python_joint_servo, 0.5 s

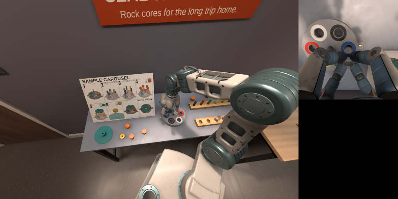R joints -2 -63 5 124 1 50 -18, 358 278 106, 0 0 -100, 13 99 0, 16, tips 0 -16 157, 17 0 157, 0 19 157, -18 0 157. Torso joints 553. Base. Head 31 55. Camera 2 200 714, 49 29 -82, 51 -86 0
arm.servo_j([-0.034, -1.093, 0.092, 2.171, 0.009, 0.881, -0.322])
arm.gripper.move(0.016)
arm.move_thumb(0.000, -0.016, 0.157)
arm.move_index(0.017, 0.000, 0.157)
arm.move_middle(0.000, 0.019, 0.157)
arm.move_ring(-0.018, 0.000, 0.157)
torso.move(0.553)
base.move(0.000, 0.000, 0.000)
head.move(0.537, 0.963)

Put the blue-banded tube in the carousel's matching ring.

arm.servo_j([-0.032, -1.091, 0.143, 2.198, 0.008, 0.803, -0.326])
arm.gripper.move(0.001)
arm.move_thumb(0.000, -0.005, 0.152)
arm.move_index(0.004, 0.000, 0.150)
arm.move_middle(0.000, 0.003, 0.150)
arm.move_ring(-0.003, 0.000, 0.150)
